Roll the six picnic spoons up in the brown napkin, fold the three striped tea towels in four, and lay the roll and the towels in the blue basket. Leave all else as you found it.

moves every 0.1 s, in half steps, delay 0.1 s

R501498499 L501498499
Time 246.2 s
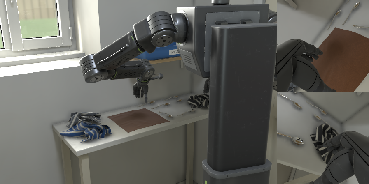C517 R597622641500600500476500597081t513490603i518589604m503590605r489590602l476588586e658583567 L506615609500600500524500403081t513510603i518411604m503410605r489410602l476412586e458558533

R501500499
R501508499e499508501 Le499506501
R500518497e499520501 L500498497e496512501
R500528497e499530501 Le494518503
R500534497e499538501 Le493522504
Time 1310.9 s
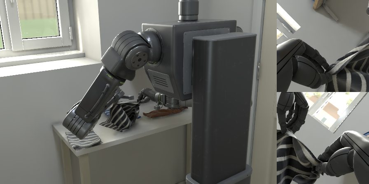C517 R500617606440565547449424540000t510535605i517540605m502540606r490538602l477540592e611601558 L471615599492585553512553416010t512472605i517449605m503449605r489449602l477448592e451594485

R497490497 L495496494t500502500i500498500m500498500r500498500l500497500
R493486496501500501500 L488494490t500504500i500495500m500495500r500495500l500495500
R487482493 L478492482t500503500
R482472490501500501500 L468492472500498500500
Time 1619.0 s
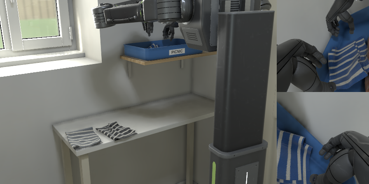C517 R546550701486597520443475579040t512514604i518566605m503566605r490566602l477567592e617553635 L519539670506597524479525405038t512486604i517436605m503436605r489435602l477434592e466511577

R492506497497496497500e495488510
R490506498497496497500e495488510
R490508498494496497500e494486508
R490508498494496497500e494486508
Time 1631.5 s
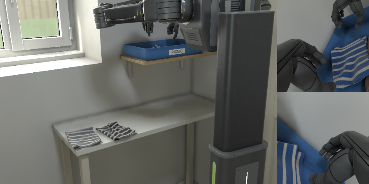C517 R552545696477589540455454576040t513513604i518566605m503566605r490566602l477567592e639547639 L519539670506597524479525405038t512486604i517436605m503436605r489435602l477434592e466511577

R530462482519506512500
R520474486514504509500
hold
hold
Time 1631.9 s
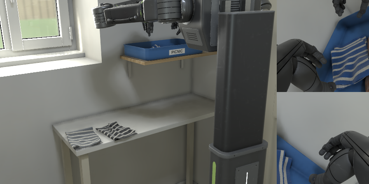C517 R557538693473581551462442572040t513513604i518566605m503566605r490566602l477567592e644549637 L519539670506597524479525405038t512486604i517436605m503436605r489435602l477434592e466511577

hold
hold
hold
hold
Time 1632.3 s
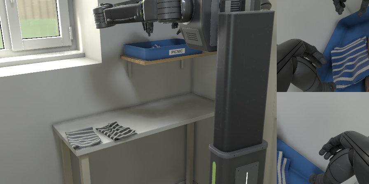C517 R557538693473581552462441571040t513513604i518566605m503566605r490566602l477567592e644549636 L519539670506597524479525405038t512486604i517436605m503436605r489435602l477434592e466511577

B498503499
B496507496
B493511493
B491516491
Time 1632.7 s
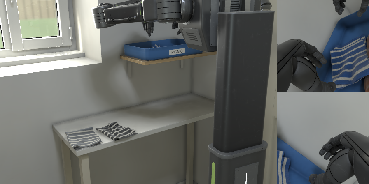C517 R557538692473581552463441572040t513513604i518566605m503566605r490566602l477567592e644549635 L519539669506597524478524406038t512486604i517436605m503436605r489435602l477434592e466511576

B488521489
B485525486
B482529483
B480533481
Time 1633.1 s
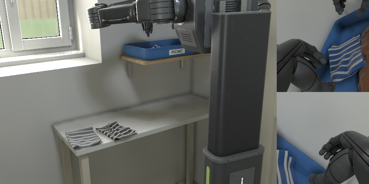C517 R556538684475581553465441573040t513513604i518566605m503566605r490566602l477567592e641549625 L517539663507597524475524406038t512486604i517436605m503436605r489435602l477434592e461511572

B478537479
B476541477
B474544474
B472548473
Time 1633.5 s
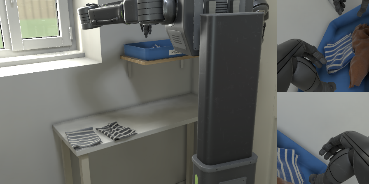C517 R555538671478581555470441575040t513513604i518566605m503566605r490566602l477567592e636549607 L514539652508597523469524408038t512486604i517436605m503436605r489435602l477434592e453511566

B470551471
B468554469
B467557468
B466559467
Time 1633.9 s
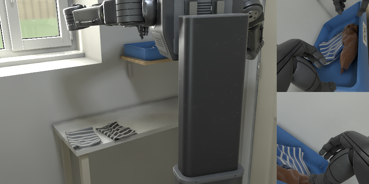C517 R551538653483581556477441577040t513513604i518566605m503566605r490566602l477567592e627549583 L509539637510597522461524411038t512486604i517436605m503436605r489435602l477434592e441511557

B465561466
B464563464
B463564463
B463565463
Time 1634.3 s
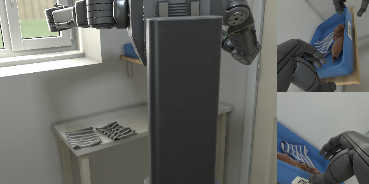C517 R544538632489581558485441579040t513513604i518566605m503566605r490566602l477567592e612549556 L500539621512597521452524416038t512486604i517436605m503436605r489435602l477434592e425511548

B462566463
B462567463
B462567462
B462567462
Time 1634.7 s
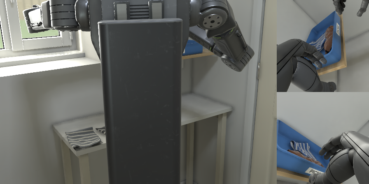C517 R534538611495581559494441581040t513513604i518566605m503566605r490566602l477567592e594549527 L490539604514597520443525422038t512486604i517436605m503436605r489435602l477434592e407511541

B462566463
B463565464
B463563464
B464562464
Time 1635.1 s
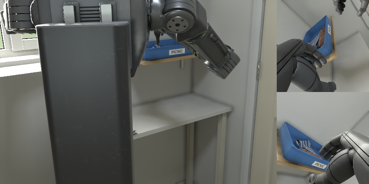C517 R522538591502581559502441581040t513513604i518566605m503566605r490566602l477567592e573549501 L477538589517597518435525428038t512486604i517436605m503436605r489435602l477434592e388511535

B465560466
B467559467
B468556468
B469553470
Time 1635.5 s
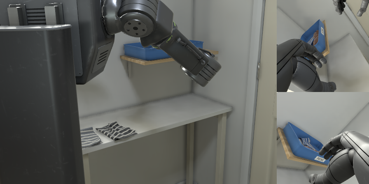C517 R510538574508581558511441580040t513513604i518566605m503566605r490566602l477567592e551549479 L465538577518597516428525435038t512486604i517436605m503436605r489435602l477434592e371511532

B471550472
B473547473
B474543475
B476539478
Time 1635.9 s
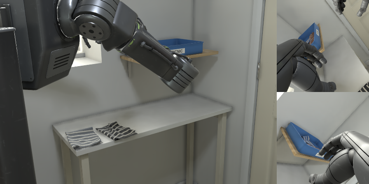C517 R498538561513581557517441579040t513513604i518566605m503566605r490566602l477567592e530549463 L454539568520597515423525442038t512486604i517436605m503436605r489435602l477434592e356511531

B479536480
B481532482
B483528484
B486523486
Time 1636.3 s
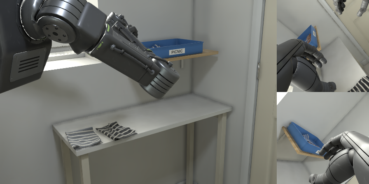C517 R489538552516581557522441578040t513513604i518566605m503566605r490566602l477567592e515549452 L445539562521597514419525446038t512486604i517436605m503436605r489435602l477434592e345511530

B489519489
B491514492
B494510494
B497505497
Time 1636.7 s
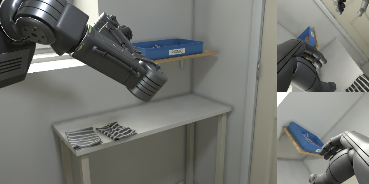C517 R484538548518581556524441577040t513513604i518566605m503566605r490566602l477567592e506549446 L441539559521597513418525449038t512486604i517436605m503436605r489435602l477434592e339511531

hold
hold
hold
hold
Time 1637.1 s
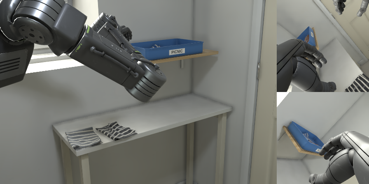C517 R484538548518581556524441577040t513513604i518566605m503566605r490566602l477567592e505549446 L441539559521597513418525449038t512486604i517436605m503436605r489435602l477434592e338511531

hold
hold
hold
hold
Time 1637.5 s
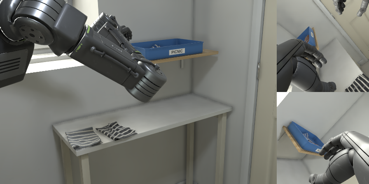C517 R484538548518581556524441577040t513513604i518566605m503566605r490566602l477567592e505549446 L441538559521597513418525449038t512486604i517436605m503436605r489435602l477434592e338511531

hold
R479530501497502503500 L488528508500502500500
R456562503494502505500 L475558518499504501500i500499500m500499500l500499500
R439586505491504505500 L464582526497504500500
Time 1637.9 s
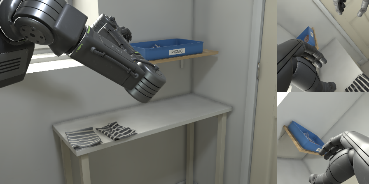C517 R483541548517582555525442578040t513513604i518566605m503566605r490566602l477567592e504550446 L440541559521597513417524449038t512486604i517436605m503436605r489435602l477434592e338512531

R433592508490504507500 L461586529496504501500
R435592509490504507500 L461588531496504501500
R436592508490504507500e450536511 L464586529
R439592505490504507500e450534511 L465586530499504501500
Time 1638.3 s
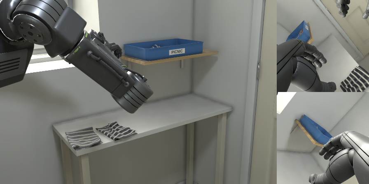C517 R472557550515585550529448580040t513513604i518566605m503566605r490566602l477567592e496558447 L434556565521597510416523451039t512486604i517435605m503435605r489435602l477433592e333518529

R438592504490504507500e449532510 L465586527499506501500
R436592505490504507500e445530511 L465586527
R433590508490506507500e442528514 L464586529496506501500
R430586508487506510500 L464586529496504504500
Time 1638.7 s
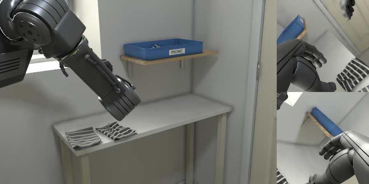C517 R461573551513589544533454582040t513513604i518566605m503566605r490566602l477567592e487563449 L428571570520598508414521453039t512486604i517435605m503435605r489435602l477433592e330523527

R426582509483506514500 L464584529494506505500
R425578511478506515500 L464582526496506507500
R422576511475508518500t500501500r500499500 L464584526494506508500
R422576511475508518500i500499500m500499500 L464582526494506508500
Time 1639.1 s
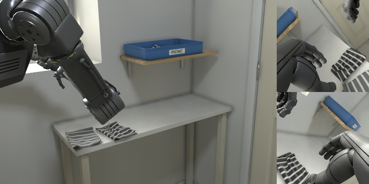C517 R448588553508594534540466585040t513513604i518566605m503566605r490566602l477567592e476567452 L421586575517598503412517456039t512486604i517435605m503435605r489435602l477433592e331528526

R422576511475508518500l500499500 L465582524494506508500t501499500
R422574511475506518500e431488541 L465582524494506508500m500501500
R425570511477506516500e446476548 L467578523494506508500
R447548506e469478537 L476554515
